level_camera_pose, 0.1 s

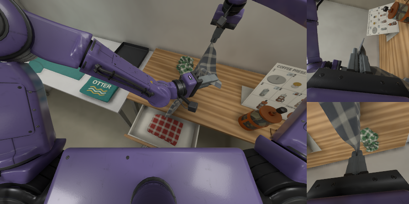R 298 295 508, 8 98 19, -90 -1 44, 3. L 219 299 254, 95 0 30, 0 100 0, 6. Base. Head 0 62. Camera 1521, 0 88 47, 100 0 0
R575574377508598519410499544003 L555575313595500530500600500006 B500500500 E500500

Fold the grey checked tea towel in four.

R582575374508598519411498546004 L563576311595500530500600500000
